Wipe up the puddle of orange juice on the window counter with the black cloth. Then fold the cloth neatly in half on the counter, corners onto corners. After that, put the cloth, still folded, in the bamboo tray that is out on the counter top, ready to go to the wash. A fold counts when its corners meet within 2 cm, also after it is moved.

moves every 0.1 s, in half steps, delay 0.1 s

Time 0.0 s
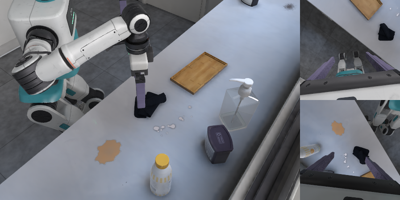C548 R491654399500600500486500599128e425612373 L470644496500600500514500401128e437590562

hold
R500502500500506500500
R500504503500516500494
R497508506500530500500
R497512508500544500488
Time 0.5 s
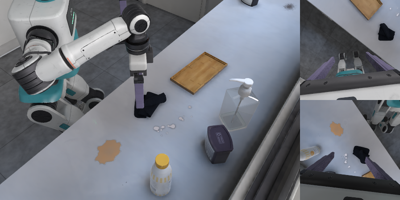C548 R491655399500600500495500600128e425612373 L470644496500600500514500401128e437590562

R497514508501556499500
R496516510500564497491
R496518510501568499500
R497518511501570499494
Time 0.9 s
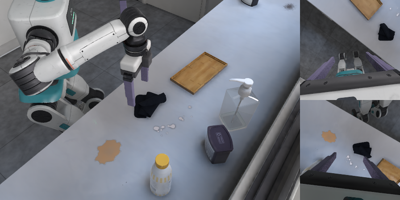C548 R490658402501600500539500592111e424612372 L470644496500600500514500401128e437590562

R496520513500570500500e500506497
R496518513501568499495
R497518511501568499500
R496518510501570499494
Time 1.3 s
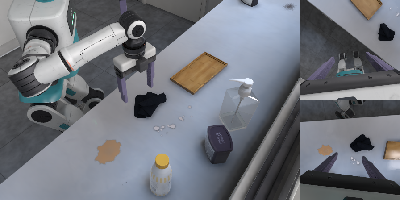C548 R489663404502600500580498560100e423613371 L470644496500600500514500401128e437590562

R497518511501570499500
R497518511503570500494
R497518511504570499500
R496518513503568497495
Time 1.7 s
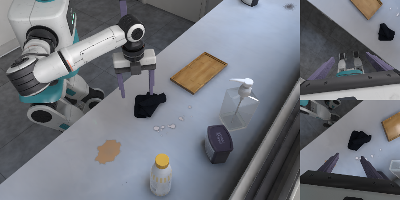C548 R488667407502600500599498510088e422613371 L470644496500600500514500401128e437590562

R494518511501568499500e497504497
R497518511501570499494
R497520511504570499500
R496518510504570499495
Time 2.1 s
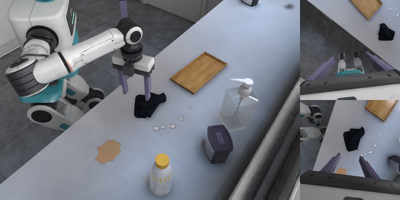C548 R488671409504600499591496458077e421613371 L470644496500600500514500401128e437590562

R496518510504570499500
R496518513501568499494
R497518511503568500500
R497518511504570499495e500500500
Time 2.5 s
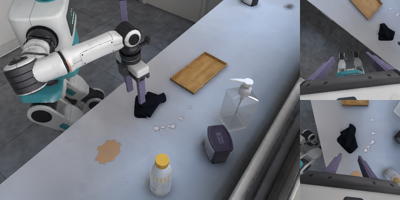C548 R487675412505600499557497418066e420612371 L470644496500600500514500401128e437590562

R497518511504570499500e499502499
R494518511504570499494
R496518513504570499500
R497518511504568499494
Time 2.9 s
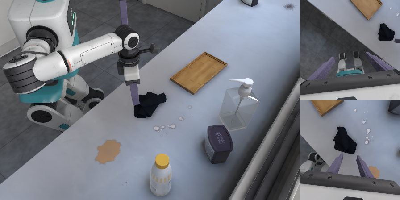C548 R486679414506600500506500400055e420611371 L470644496500600500514500401128e437590562

R497518511504570499500
R497518511504570499495
R496518510504568499500
R494518511504568499494e501492504
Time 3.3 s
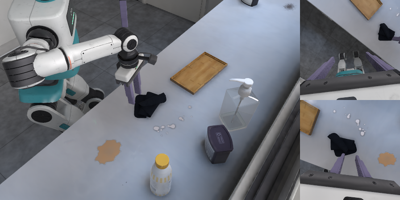C548 R485683417507600500455503411044e420608373 L470644496500600500514500401128e437590562

R496518513504570499500e501492504
R497520511504570499495
R497518511506570497500
R497518511507570499496
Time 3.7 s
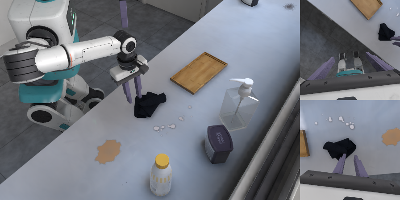C548 R484688419508600499416506446033e421605375 L471644496500600500514500401128e437590562

R496516510506564500500
R496516510504556499500
R497510508504544499500
R499506504503530500500
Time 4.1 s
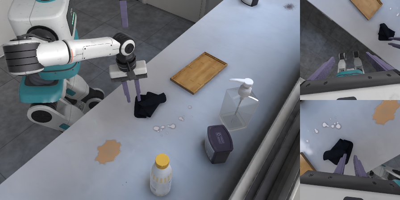C548 R483691422509600500401509490029e421601377 L470644496500600500514500401128e437590562

R500504503503516500500
R499502501500506500497
R500500500500502500497
R500500500500500500497
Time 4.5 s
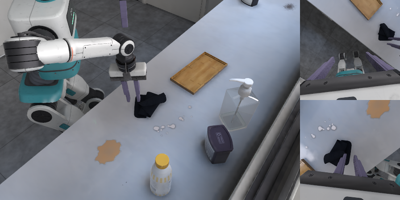C548 R483692422509600500400509501029e421600379 L470644496500600500514500401128e437590562

hold
hold
hold
hold
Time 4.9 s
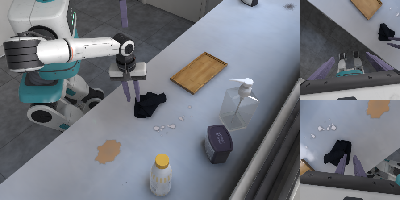C548 R483692422509600500400509501026e421600378 L470644496500600500514500401128e437590562

R501504501
R501508504
R501510504
R500510503
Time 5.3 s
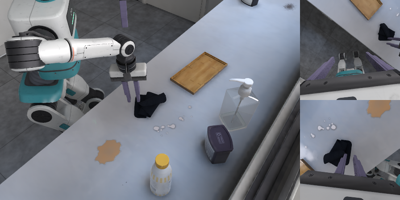C548 R483693423509600500400509501026e422600379 L470644496500600500514500401128e437590562

R500510503
R501510504
R501508504
R500508503501498499500
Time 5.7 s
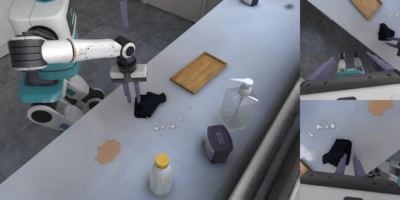C548 R483695423508600500400508501026e423600379 L470644496500600500514500401128e437590562

R500510500
R500510500500500500500
R499510501
R500508500
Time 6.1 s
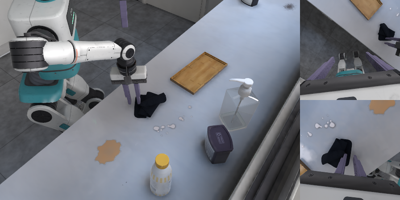C548 R483697424509600500400509501026e424601379 L470644496500600500514500401128e437590562

R500510500
R500510500
R500508500
R500506500
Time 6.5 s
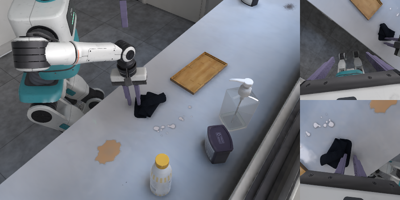C548 R483699424509600500400509501026e425601380 L470644496500600500514500401128e437590562

R500506500
R500508500
R500508500
R500506500
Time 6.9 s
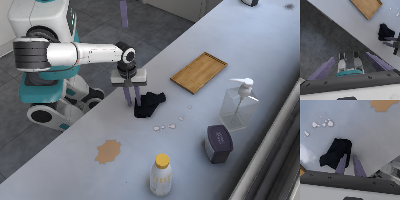C548 R483701424509600500400509501026e426601380 L470644496500600500514500401128e437590562

R500506500
R500510500
R500500500
hold
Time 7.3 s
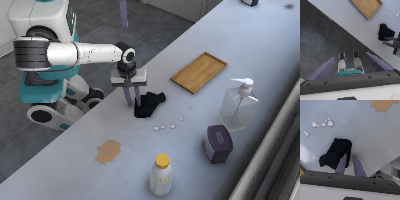C548 R483701424509600500400509501026e426601380 L470644496500600500514500401128e437590562

hold
hold
hold
hold
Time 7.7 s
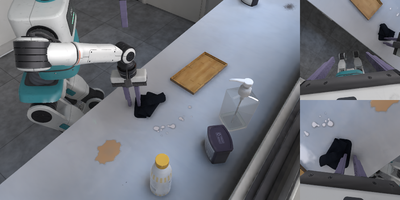C548 R483701424509600500400509501026e426601380 L470644496500600500514500401128e437590562

R500504500
R500504500500500500474
R499504499
hold
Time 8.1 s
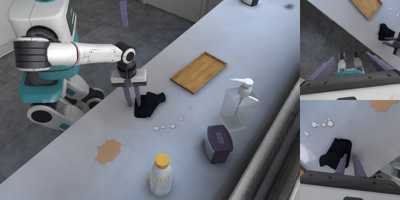C548 R483701424509600500400509501023e426601380 L470644496500600500514500401128e437590562

hold
hold
hold
R496490496500498503500
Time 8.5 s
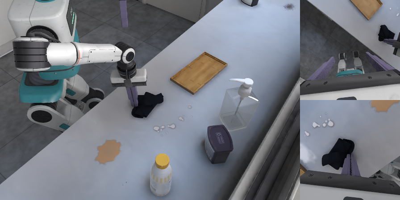C548 R484701424510600500400510501002e426601380 L470644496500600500514500401128e437590562

R493472490500496503500
R493446484500494503500
R490424479499490504500
R487410476499488507500
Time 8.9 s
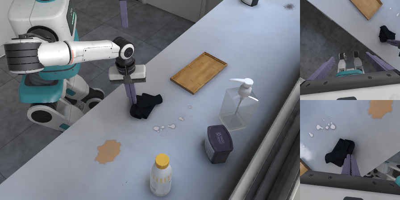C548 R482692421508600500400508497002e421601378 L470644496500600500514500401128e437590562

R487402473499488507500
R487400473500488506500
R486402472499488504500e475492500
R485406467497488506500e480492503
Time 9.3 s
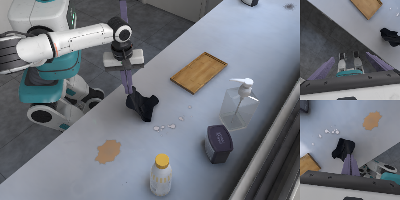C548 R479671415504600501401504488002e413599376 L470644496500600500514500401128e437590562

R482408462499486507500
R476416450500484506500
R469428438499480504500
R462444425499474504500e462500495
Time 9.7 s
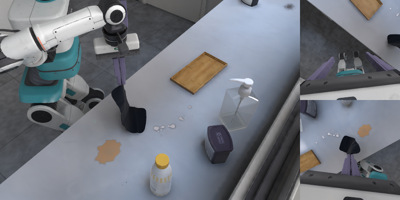C548 R475651405501600501403501476002e407599376 L470644496500600500514500401128e437590562

R461458418499470501500e449490502
R458470412497470500500e443488505
R454482408497470500500e445488509
R454488405499470501500e448490512
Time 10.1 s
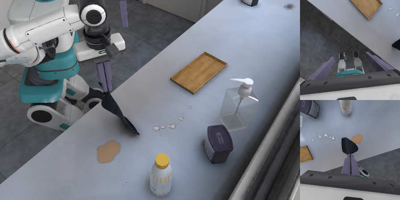C548 R466642387500600501411500455002e397598375 L470644496500600500514500401128e437590562

R454488405499470501500e457494511
R454488405497472500500e466500505
R454490405497472500500e473500504
R454490405497470500500e480500503
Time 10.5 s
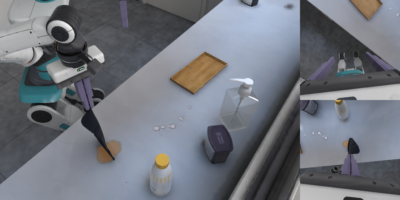C548 R455639366500600502423501436002e387598377 L470644496500600500514500401128e437590562

R455490406496472501500e489498503
R460490413496474501500e496494504
R464492423497476500500e501498501
R472494440499482501500e506496503
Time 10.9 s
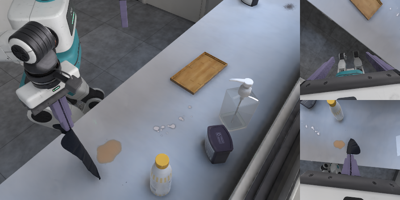C548 R446636347500600501438501421002e384598377 L470644496500600500514500401128e437590562

R482496462497490503500e507488507
R493498482496494501500e503488509
R497500494
R500500497500500500500
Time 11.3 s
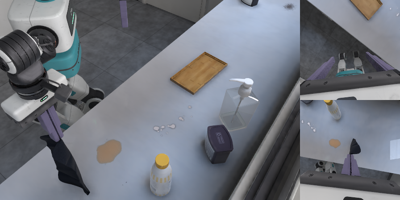C548 R442636340499600500444499417002e384596378 L470644496500600500514500401128e437590562

hold
hold
hold
hold
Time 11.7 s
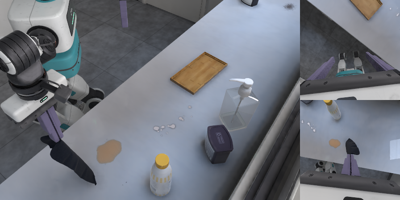C548 R442636340499600500444500417002e385596378 L470644496500600500514500401128e437590562

hold
hold
hold
hold
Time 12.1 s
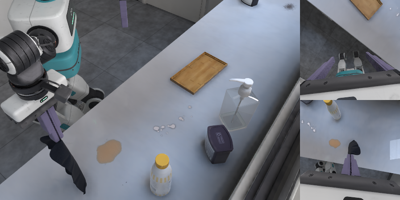C548 R442636340499600500444500417002e385596378 L470644496500600500514500401128e437590562

hold
hold
hold
hold
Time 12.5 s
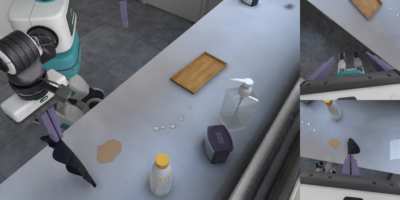C548 R442636340499600500444500417002e385596378 L470644496500600500514500401128e437590562

hold
hold
hold
hold
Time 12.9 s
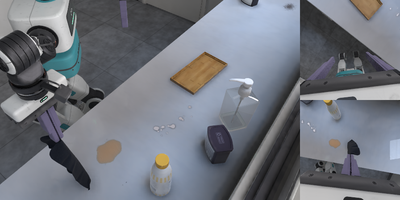C548 R442636340499600500444500417002e385596378 L470644496500600500514500401128e437590562

hold
hold
hold
hold
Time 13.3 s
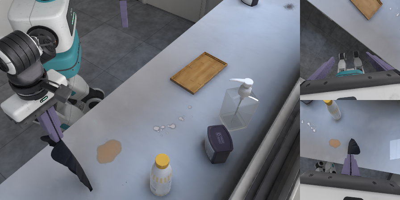C548 R442636340499600500444500417002e385596378 L470644496500600500514500401128e437590562

hold
hold
hold
hold
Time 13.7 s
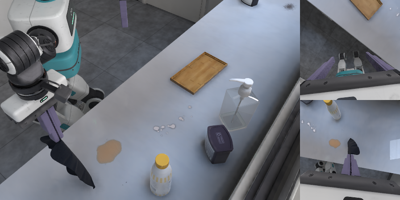C548 R442636340499600500444500417002e385596378 L470644496500600500514500401128e437590562

hold
hold
hold
hold
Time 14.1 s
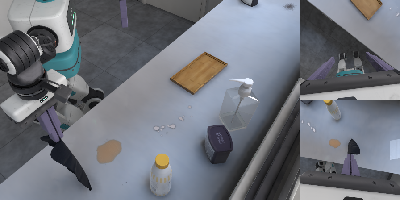C548 R442636340499600500444500417002e385596378 L470644496500600500514500401128e437590562

hold
hold
hold
hold
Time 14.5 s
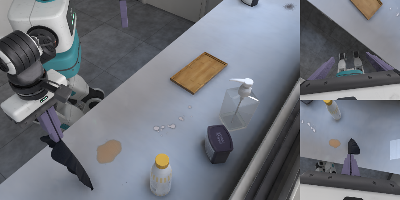C548 R442636340499600500444500417002e385596378 L470644496500600500514500401128e437590562

hold
hold
hold
hold
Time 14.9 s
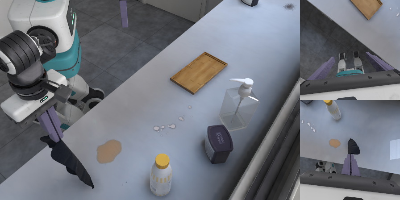C548 R442636340499600500444500417002e385596378 L470644496500600500514500401128e437590562

hold
hold
hold
hold
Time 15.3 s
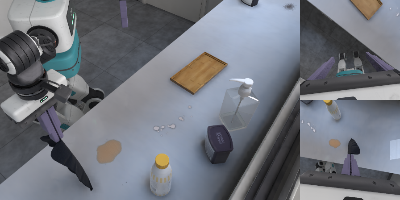C548 R442636340499600500444500417002e385596378 L470644496500600500514500401128e437590562

hold
hold
hold
hold
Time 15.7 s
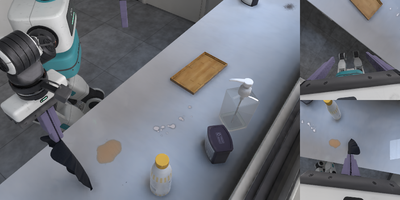C548 R442636340499600500444500417002e385596378 L470644496500600500514500401128e437590562

hold
hold
hold
hold
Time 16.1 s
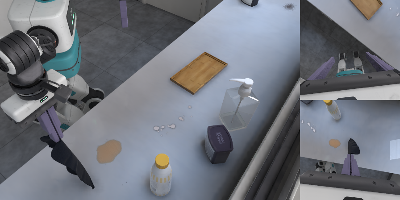C548 R442636340499600500444500417002e385596378 L470644496500600500514500401128e437590562

R507510513
R515520524
R522528537499500499500
R529536547
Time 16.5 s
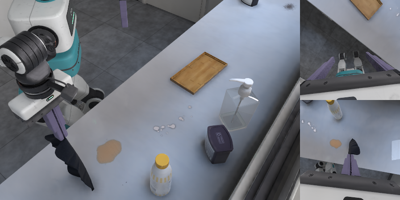C548 R445639344499600500444499417002e384597378 L470644496500600500514500401128e437590562

R532542550
R534546548500500500500
R532548547497500503500
R531550548494500503500
